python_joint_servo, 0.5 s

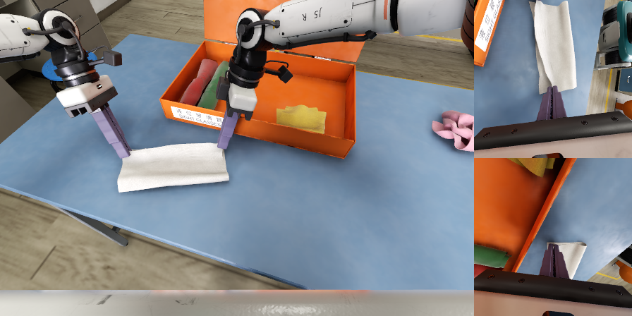R joints 105 3 -128 67 -38 60 128, 491 35 32, -18 28 -94, -98 -9 16, 2. L joints 99 42 -118 70 -54 87 -61, 462 272 32, -38 -23 -90, -91 -9 41, 2. Torso joints 302. Base. Head 0 55. Camera 142 0 460, 57 0 -82, 0 -100 0
right.servo_j([1.835, 0.054, -2.227, 1.170, -0.655, 1.046, 2.233])
right.gripper.move(0.002)
left.servo_j([1.724, 0.725, -2.061, 1.228, -0.948, 1.523, -1.071])
left.gripper.move(0.002)
torso.move(0.302)
base.move(0.000, 0.000, 0.000)
head.move(-0.001, 0.959)

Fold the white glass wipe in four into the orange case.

right.servo_j([1.821, 0.049, -2.232, 1.154, -0.664, 1.032, 2.225])
right.gripper.move(0.000)
left.servo_j([1.701, 0.700, -2.058, 1.181, -0.948, 1.522, -1.092])
left.gripper.move(0.000)
